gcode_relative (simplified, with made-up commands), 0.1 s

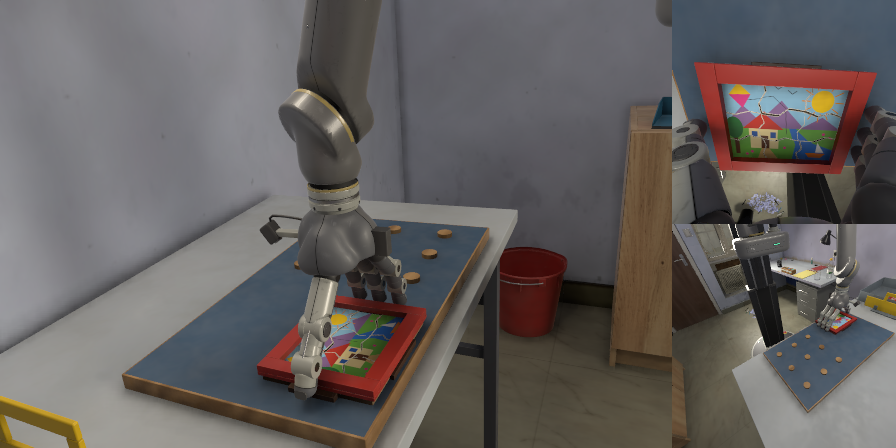R 441 309 803, 0 0 -100, 23 -97 0, 152, tips 0 -111 164, 30 108 166, 0 108 166, -30 108 166. Base. Camera 37 768 1182, 62 -70 -35, -77 -63 -9

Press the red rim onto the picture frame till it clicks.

G4 P0
